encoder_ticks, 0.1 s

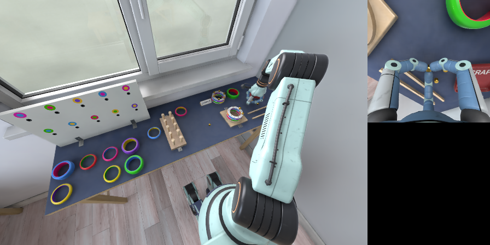R joints 47 47 69 10 57 17, 403 -457 22, 0 1 -100, 36 -93 -1, 8, tips 0 -12 131, 10 5 132, -11 6 132. Torso joints 183. Base. Camera 43 182 640, 51 -22 -83, -39 -92 0
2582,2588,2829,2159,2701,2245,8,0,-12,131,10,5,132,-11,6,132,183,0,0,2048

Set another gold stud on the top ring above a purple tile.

2582,2557,2839,2156,2721,2227,0,0,-7,129,1,1,126,-3,2,127,183,0,0,2048
